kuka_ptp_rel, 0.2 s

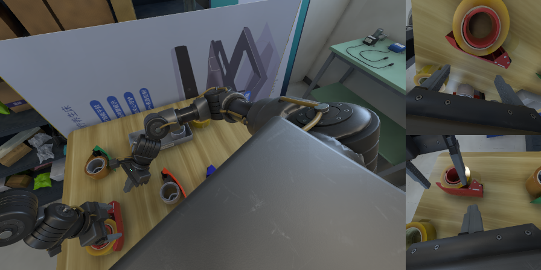R joints 55 24 -82 100 -47 -14 -123, 440 30 128, 0 67 -74, 100 -1 0, 0. L joints 69 31 -98 119 -67 -22 72, 377 125 120, -2 -24 -97, 99 -17 2, 95. Torso joints 812. Base. Camera 103 -50 757, 42 -39 -82, -69 -73 0

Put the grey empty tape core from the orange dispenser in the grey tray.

R: PTP_REL {A1 0.01, A2 0.08, A3 0.03, A4 -0.05, A5 0.01, A6 0.14, A7 -0.06}
R: GRIP(0.3)
L: PTP_REL {A1 -1.38, A2 -0.86, A3 -0.60, A4 4.60, A5 1.03, A6 -7.09, A7 17.93}
